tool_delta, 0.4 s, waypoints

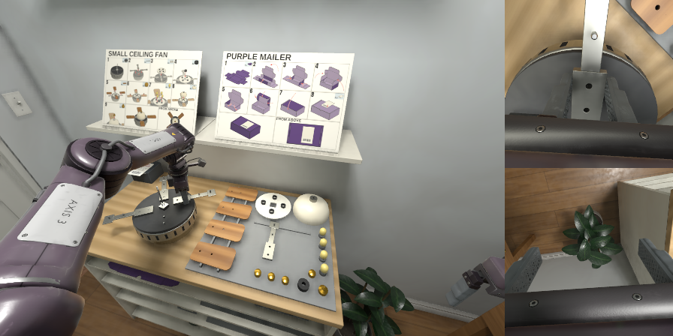R 460 438 154, 0 100 0, -95 0 32, 110. L -270 541 578, -1 100 -1, 33 0 -94, 35. Base. Head 19 34. Camera 1493, 0 57 82, 100 0 0

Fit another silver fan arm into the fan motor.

R501500499500500500500 L501494505501500500490
